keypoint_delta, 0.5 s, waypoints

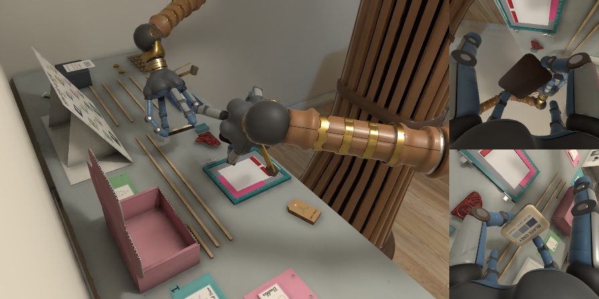R -122 622 889, 34 78 -53, -84 -1 -54, 65, tips 0 -42 178, 126 0 173, 0 42 178, -118 0 177. L 56 509 742, -11 58 81, -32 75 -58, 100, tips 0 59 178, 116 0 177, 0 -60 179, -116 0 177. Base. Camera 744, 2 62 78, 100 -3 0

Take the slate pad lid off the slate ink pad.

R458545473418553601443554616t500506498i500500500m500490496r500500500 L474474552506525411557625419t500479494i500500500m500531491r500500500 B500500500
